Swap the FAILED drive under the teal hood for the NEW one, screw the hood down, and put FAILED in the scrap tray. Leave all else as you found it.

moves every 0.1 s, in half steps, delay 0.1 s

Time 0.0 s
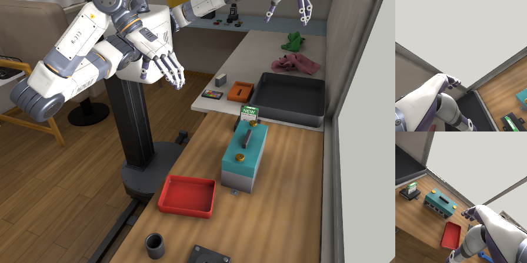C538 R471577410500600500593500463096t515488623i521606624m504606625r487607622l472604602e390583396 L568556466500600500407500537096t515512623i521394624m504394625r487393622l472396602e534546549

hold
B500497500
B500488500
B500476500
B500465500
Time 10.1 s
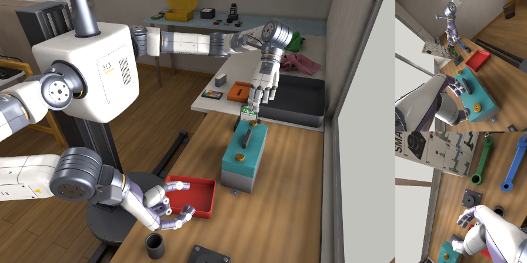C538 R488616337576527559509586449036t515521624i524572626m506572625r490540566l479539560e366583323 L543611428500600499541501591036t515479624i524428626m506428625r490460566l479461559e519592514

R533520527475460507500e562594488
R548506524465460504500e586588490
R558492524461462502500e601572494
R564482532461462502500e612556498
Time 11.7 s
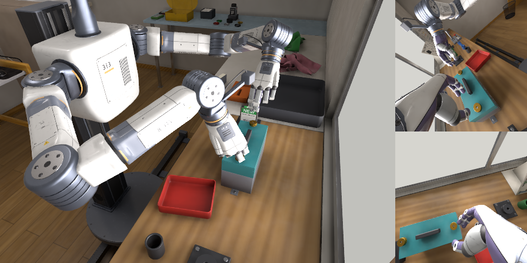C538 R521614386509580560546550427036t515521624i524572626m506572625r490540566l479539560e437583331 L543611427500600499541501591036t515479624i524428626m506428625r490460566l479461559e519592514

R512490529466492508500e544422535
R510488520468494507500e537426535
R510486513469496506500e529426535
R508484504469496506500e525430536
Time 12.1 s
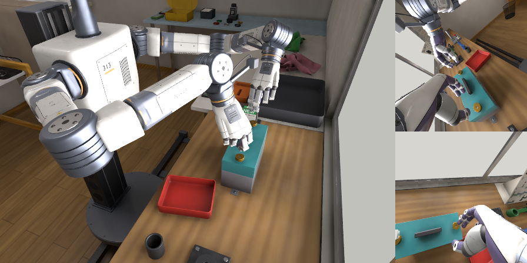C538 R523611389502592538547533418036t515521624i524572626m506572625r490540566l479539560e445568338 L543611427500600499541501591036t515479624i524428626m506428625r490460566l479461559e519592514

R506484498468498504500e521434537
R505482494470500503500e518442537
R506480491473502501500e511444534
R504478489476502501500e509450531
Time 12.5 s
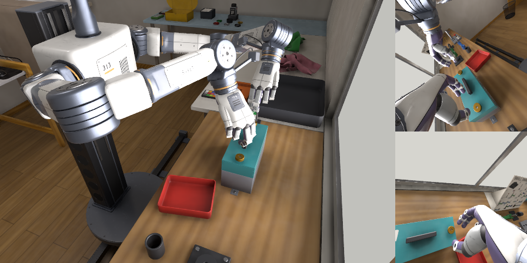C538 R524609388500598521547519414036t515521624i524572626m506572625r490540566l479539560e448556345 L543611428500600499541501591036t515479624i524428626m506428625r490460566l479461559e519592514

R505478486477504500500e505454529
R504480485478504501500e503458528
R502482486483504500500e503466523
R502484489486502501500e502472519
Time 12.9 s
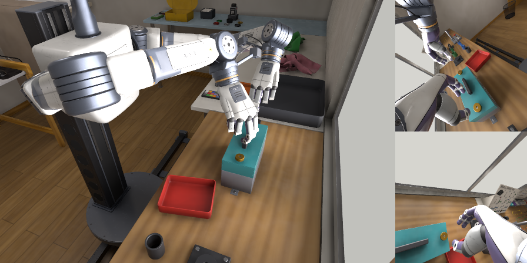C538 R525605384500600507545507411036t515521624i524572626m506572625r490540566l479539560e449548350 L543611428500600499541501591036t515479624i524428626m506428625r490460566l479461559e519592514

R500488490487502500500e499478516
R501490492490502500500e500482513
R501492494494502499500
hold
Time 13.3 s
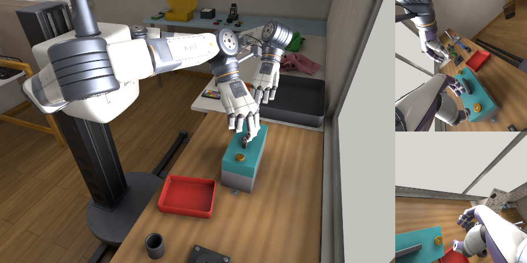C538 R525602382500600501544500410036t515521624i524572626m506572625r490540566l479539560e449544353 L543611428500600499541501591036t515479624i524428626m506428625r490460566l479461559e519592514

hold
hold
R504526509 L502514506503508500500
R507552520 L503528510503516500500
R509578526 L503542510503516500500
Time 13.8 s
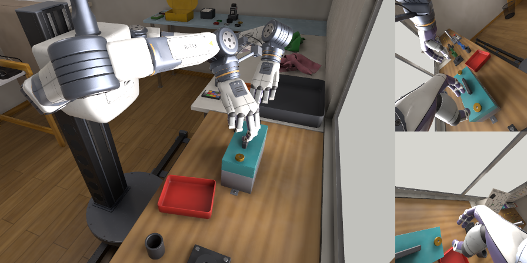C538 R525607384500600500544500410036t515521624i524572626m506572625r490540566l479539560e451546354 L544613428500600500546500589036t515479624i524428626m506428625r490460566l479461559e519593513

R510584520e530532513 L503548508500510500500
R505574514 L501544504500506500500
R502554506 L498534501
R500528503 L498518501
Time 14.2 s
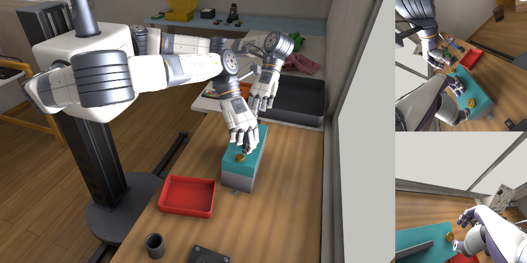C538 R527620387500600500544500410036t515521624i524572626m506572625r490540566l479539560e455552355 L544621430500600500550500586036t515479624i524428626m506428625r490460566l479461559e519597514

hold
L500500500
R500500500
hold
R499504498 L500506500
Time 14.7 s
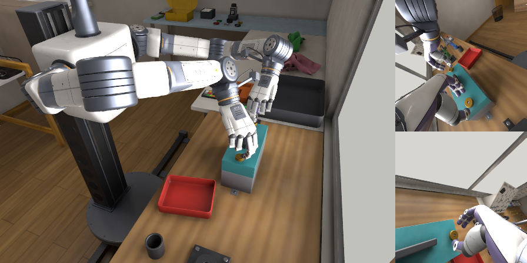C538 R527622387500600500544500410036t515521624i524572626m506572625r490540566l479539560e456553355 L544622430500600500550500586036t515479624i524428626m506428625r490460566l479461559e519598514

R499512498 L500514500
R499522498 L500522500
R500530500 L499530498
R498532501 L499532498
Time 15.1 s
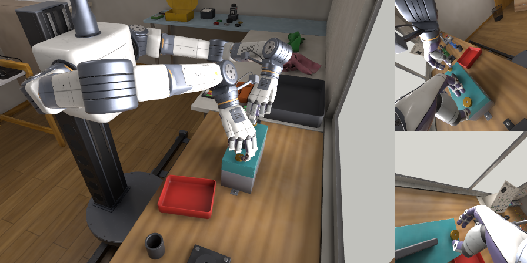C538 R526626387500600500544500410036t515521624i524572626m506572625r490540566l479539560e456555355 L544626429500600500550500586036t515479624i524428626m506428625r490460566l479461559e518600514

R497528500 L497528500e499506506
R499518498 L498518501
hold
L500502500
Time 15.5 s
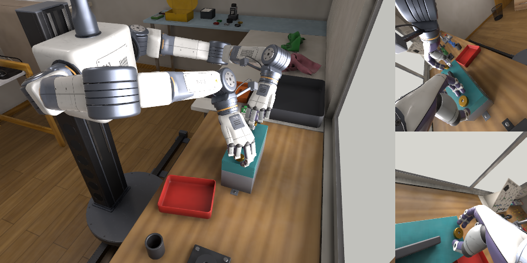C538 R526630386500600500544500410036t515521624i524572626m506572625r490540566l479539560e457557355 L543630429500600500550500586036t515479624i524428626m506428625r490460566l479461559e518601515

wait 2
Rt500505500i500494500m500495500 Lt500495500i500506500m500505500
R498500501
Ri500494500m500495500 Li500506500m500505500
Rt500504500i500494500m500495500 Lt500496500i500506500m500505500
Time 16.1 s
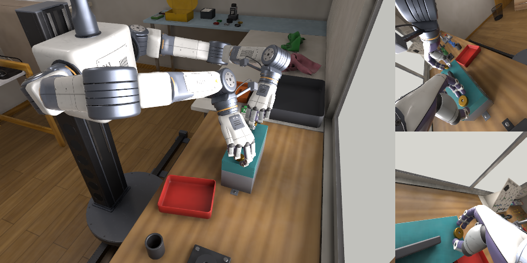C538 R526630387500600500544500410026t515526624i524566626m506567625r490540566l479539560e457557355 L543630429500600500550500586026t515474624i524434626m506433625r490460566l479461559e518601515

Rt500504500i500494500m500495500 Lt500496500i500506500m500505500
Rt500504500i500494500m500495500 Lt500496500i500506500m500505500
Rt500499500i500499500m500495500 Lt500501500i500501499m500503500
Rt500506499i499496499m500497499 Lt501489497i498507498m500505498r500500498l500500499
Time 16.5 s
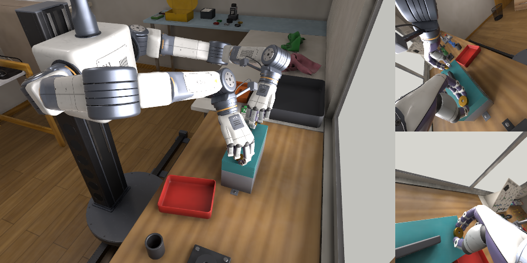C538 R526630386500600500544500410020t515527625i524562626m506562626r490540566l479539560e457557355 L543630429500600500550500586021t515473625i524438626m506437626r490460566l479461559e518601515

Rt501519494i498490496m500493496r500500498l500500498 Lt502477492i498512495m500510495r500500497l500500497
Rt502524492i498488496m500491495r500500497 Lt503469488i497517494m499514493r500500497l501500497
R500502500500482500500r500500497l501500497e491494492 L500500500500482500500r500500497
R500500500500450500500i498488496m499490496r500500497 L500500500500448500500t503478493i497512496m500510496r500500497l501499498
R500500500500422500500r500500497l501501498 L500500500502422499500t503480493i498511496m500509496r500500497l501499498
